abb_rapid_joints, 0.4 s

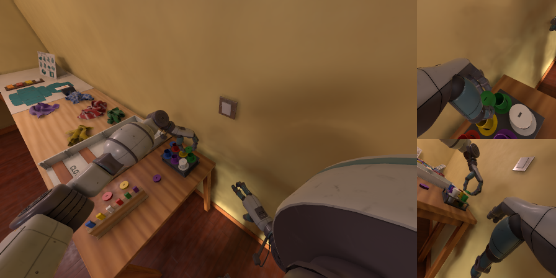R joints -46 -3 14 138 23 -8 -13, 279 -308 73, 57 -10 -82, 80 -14 58, 119, tips 21 -14 152, 30 130 154, 6 130 154. L joints 73 6 -70 68 87 -68 -44, 665 -229 125, -11 0 -99, 11 99 -1, 36, tips 20 -28 153, 33 -83 154, 9 -86 154. Torso joints 541. Camera 134 -42 743, 61 -37 -70, -52 -85 0
T_ROB_R: MoveAbsJ [-45.5,-2.9,14.3,138.4,23.3,-8.4,-12.8], vmax, fine, tool0;
T_ROB_R: g_MoveTo 119.0;
T_ROB_R: Set_thumb [21.3,-13.6,151.9];
T_ROB_R: Set_index [29.9,129.7,153.6];
T_ROB_R: Set_middle [5.8,130.3,154.5];
T_ROB_L: MoveAbsJ [73.3,6.4,-70.2,67.9,86.9,-67.7,-44.3], vmax, fine, tool0;
T_ROB_L: g_MoveTo 36.1;
T_ROB_L: Set_thumb [20.1,-27.9,152.7];
T_ROB_L: Set_index [33.5,-83.0,154.4];
T_ROB_L: Set_middle [8.6,-85.7,154.3];
Set_torso [540.9];

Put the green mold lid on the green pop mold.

T_ROB_R: MoveAbsJ [-45.6,-2.9,14.2,138.4,23.3,-8.3,-12.8], vmax, fine, tool0;
T_ROB_R: Set_thumb [21.2,-13.5,151.9];
T_ROB_R: Set_index [30.0,129.5,153.6];
T_ROB_R: Set_middle [5.7,130.2,154.5];
T_ROB_L: MoveAbsJ [73.4,0.5,-67.9,53.0,96.0,-78.5,-46.6], vmax, fine, tool0;
T_ROB_L: g_MoveTo 21.6;
T_ROB_L: Set_thumb [22.5,-56.7,144.8];
T_ROB_L: Set_index [31.5,-69.0,150.4];
T_ROB_L: Set_middle [8.2,-71.7,149.4];
